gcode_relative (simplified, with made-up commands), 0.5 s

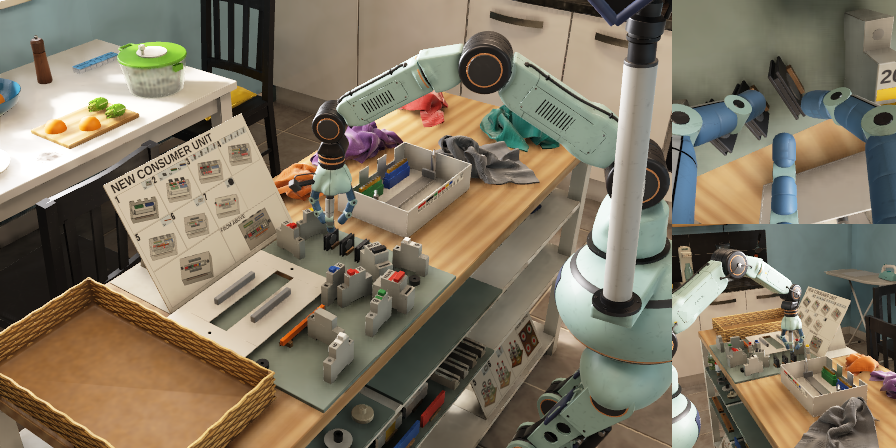R 563 243 83, 0 0 -100, 51 -86 0, 29, tips 0 -23 147, 19 11 147, -20 11 146. Base. Camera -359 1491 1074, 50 -68 -54, -81 -59 0

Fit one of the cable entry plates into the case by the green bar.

G91 G1 X0.2 Y-0.5 Z-21.2 A-0.2 B0.2 C0.0 S27.1
M100 (thumb) 0.0 3.0 0.0
M100 (index) -2.2 -1.1 -0.1
M100 (middle) 2.2 -1.1 -0.1
